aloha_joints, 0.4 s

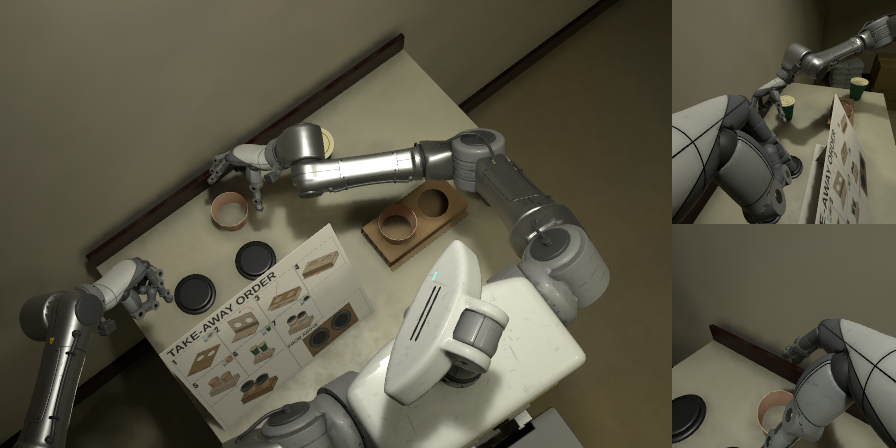R joints 46 24 -61 88 41 -43 60, 658 84 186, -18 48 -86, 94 35 -1, 104, tips 9 -10 133, 26 110 136, 7 112 135, -11 44 71. L joints 29 89 -32 121 125 -54 -12, 467 312 374, -37 -34 -86, -67 74 0, 0, tips 22 -47 87, 19 -51 134, 6 -47 80, -11 -43 71. Torso joints 932. Base. Camera -34 228 1785, 30 -17 -94, -54 -84 -2
[0.507, 1.549, -0.552, 2.104, 2.190, -0.948, -0.207, 0.00, 0.022, -0.047, 0.087, 0.019, -0.051, 0.134, 0.006, -0.047, 0.080, -0.011, -0.043, 0.071, 0.807, 0.412, -1.072, 1.536, 0.709, -0.758, 1.044, 1.00, 0.009, -0.010, 0.133, 0.026, 0.110, 0.136, 0.007, 0.112, 0.135, -0.011, 0.044, 0.071, 0.932, 0.000, 0.000, 0.000]

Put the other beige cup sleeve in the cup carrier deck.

[0.507, 1.550, -0.552, 2.107, 2.190, -0.946, -0.205, 0.00, 0.023, -0.047, 0.086, 0.019, -0.052, 0.135, 0.006, -0.047, 0.080, -0.011, -0.043, 0.071, 0.833, 0.274, -1.136, 1.198, 0.811, -0.553, 0.880, 1.00, 0.009, -0.010, 0.133, 0.026, 0.112, 0.135, 0.007, 0.113, 0.135, -0.011, 0.044, 0.071, 0.932, 0.000, 0.000, 0.000]
